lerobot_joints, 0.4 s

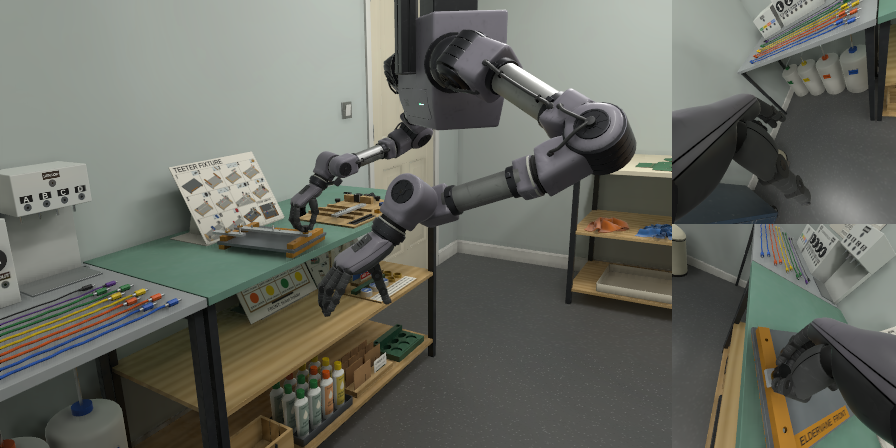R joints -35 48 121 33 -41 9, 332 -392 74, -1 0 -100, 96 29 -1, 18, tips 15 31 124, 22 63 125, 5 64 125, -11 40 59, -27 38 54. L joints -47 62 130 7 -43 56, 320 389 133, 0 0 -100, -100 0 0, 96, tips 15 12 123, 26 -105 124, 5 -106 125, -16 -106 122, -40 -102 103. Torso joints 638. Base. Camera 496 1330 541, -15 -96 -26, -99 16 -4
{"right_j1.pos": -35.0, "right_j2.pos": 47.5, "right_j3.pos": 120.7, "right_j4.pos": 33.3, "right_j5.pos": -41.3, "right_j6.pos": 8.6, "right_grip.pos": 18, "right_thumb_x.pos": 14.6, "right_thumb_y.pos": 30.6, "right_thumb_z.pos": 124.2, "right_index_x.pos": 21.8, "right_index_y.pos": 62.6, "right_index_z.pos": 124.9, "right_middle_x.pos": 5.0, "right_middle_y.pos": 63.7, "right_middle_z.pos": 125.3, "right_ring_x.pos": -11.5, "right_ring_y.pos": 40.1, "right_ring_z.pos": 59.3, "right_little_x.pos": -27.3, "right_little_y.pos": 38.2, "right_little_z.pos": 54.2, "left_j1.pos": -47.4, "left_j2.pos": 61.6, "left_j3.pos": 130.4, "left_j4.pos": 7.2, "left_j5.pos": -43.2, "left_j6.pos": 56.3, "left_grip.pos": 100, "left_thumb_x.pos": 15.0, "left_thumb_y.pos": 12.0, "left_thumb_z.pos": 123.1, "left_index_x.pos": 25.9, "left_index_y.pos": -105.4, "left_index_z.pos": 124.4, "left_middle_x.pos": 5.0, "left_middle_y.pos": -106.2, "left_middle_z.pos": 125.3, "left_ring_x.pos": -16.1, "left_ring_y.pos": -106.3, "left_ring_z.pos": 121.7, "left_little_x.pos": -39.7, "left_little_y.pos": -102.0, "left_little_z.pos": 103.2, "t1.pos": 638.2, "forward.pos": 0.0, "left.pos": 0.0, "turn_left.pos": 0.0}

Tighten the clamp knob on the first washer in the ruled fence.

{"right_j1.pos": -25.7, "right_j2.pos": 18.3, "right_j3.pos": 120.2, "right_j4.pos": -10.2, "right_j5.pos": -67.1, "right_j6.pos": 48.1, "right_grip.pos": 3, "right_thumb_x.pos": 15.9, "right_thumb_y.pos": 42.2, "right_thumb_z.pos": 120.5, "right_index_x.pos": 21.8, "right_index_y.pos": 58.6, "right_index_z.pos": 123.9, "right_middle_x.pos": 5.0, "right_middle_y.pos": 55.3, "right_middle_z.pos": 122.2, "right_ring_x.pos": -11.5, "right_ring_y.pos": 41.9, "right_ring_z.pos": 56.0, "right_little_x.pos": -27.5, "right_little_y.pos": 40.0, "right_little_z.pos": 51.2, "left_j1.pos": -47.0, "left_j2.pos": 61.0, "left_j3.pos": 130.5, "left_j4.pos": 7.6, "left_j5.pos": -43.6, "left_j6.pos": 55.4, "left_grip.pos": 100, "left_thumb_x.pos": 15.0, "left_thumb_y.pos": 12.0, "left_thumb_z.pos": 123.1, "left_index_x.pos": 25.9, "left_index_y.pos": -105.4, "left_index_z.pos": 124.4, "left_middle_x.pos": 5.0, "left_middle_y.pos": -106.2, "left_middle_z.pos": 125.3, "left_ring_x.pos": -16.1, "left_ring_y.pos": -106.3, "left_ring_z.pos": 121.7, "left_little_x.pos": -39.7, "left_little_y.pos": -102.0, "left_little_z.pos": 103.2, "t1.pos": 638.3, "forward.pos": -0.1, "left.pos": -0.2, "turn_left.pos": 0.0}
